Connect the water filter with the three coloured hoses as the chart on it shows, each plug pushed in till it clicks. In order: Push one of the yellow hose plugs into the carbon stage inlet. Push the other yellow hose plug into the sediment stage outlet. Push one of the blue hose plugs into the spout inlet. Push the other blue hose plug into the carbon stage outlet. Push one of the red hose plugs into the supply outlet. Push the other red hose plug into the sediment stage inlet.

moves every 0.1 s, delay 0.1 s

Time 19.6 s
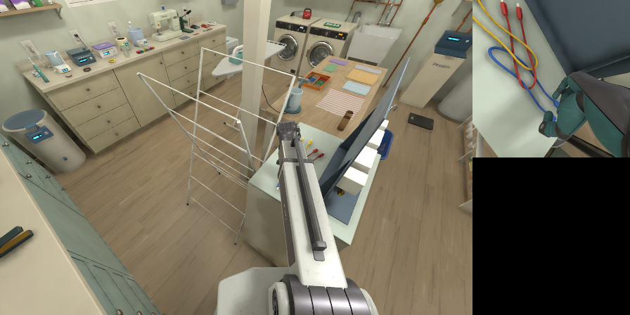C548 R566676391466594501589532468013t517525604i517570605m506537587r492531578l482532570e555619370 E500549

R520497527505500496500
R516498520
R509499512502500498500
hold
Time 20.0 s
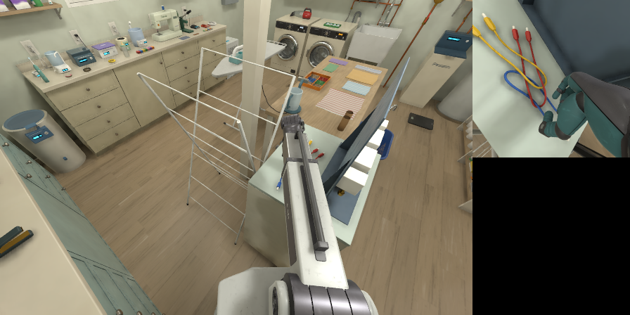C548 R573675401470595506590530469013t517525604i517570605m506537587r492531578l482532570e560618378 E500549

hold
hold
hold
hold
R510498511501502498500
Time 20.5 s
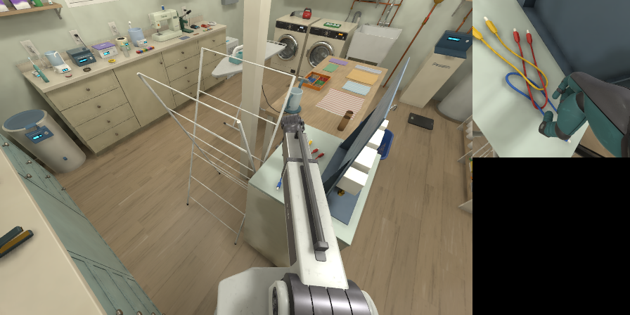C548 R573675401471595507590530470013t517525604i517570605m506537587r492531578l482532570e560618378 E500549

R521496522503503496500
R530494531504504495500
R534493534504505494500
R537494537504506493500
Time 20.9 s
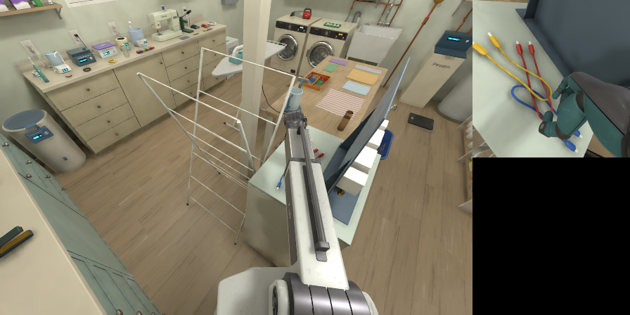C548 R581673409475596511591527467013t517525604i517570605m506537587r492531578l482532570e564617385 E500549

R537495538505505492500
R538496539505505492500
R538497539506505492500
R538500538506506493500
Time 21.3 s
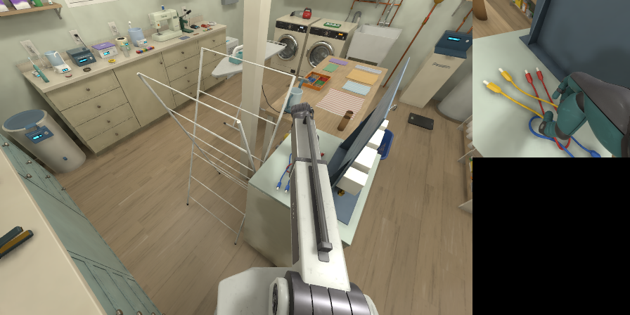C548 R597671425486597518590520462013t517525604i517570605m506537587r492531578l482532570e573617399 E500549

R536505535506506493500
R527517528504504494500
R517528520503502496500
R509530512502501498500
